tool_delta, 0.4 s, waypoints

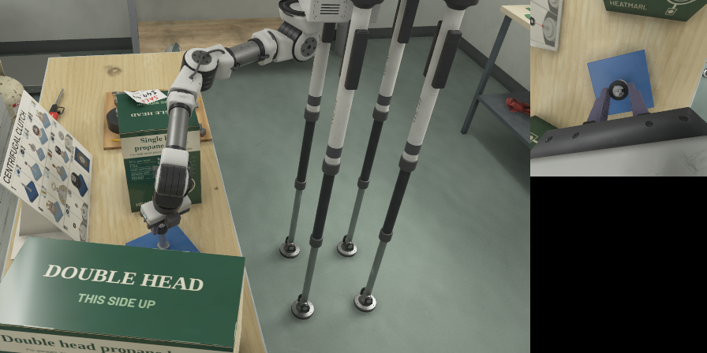R -207 917 883, -21 94 28, 79 -1 61, 32. Base. Camera 1035, 4 64 77, 100 -6 0

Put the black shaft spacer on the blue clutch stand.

R496500510500500500490 B500500500
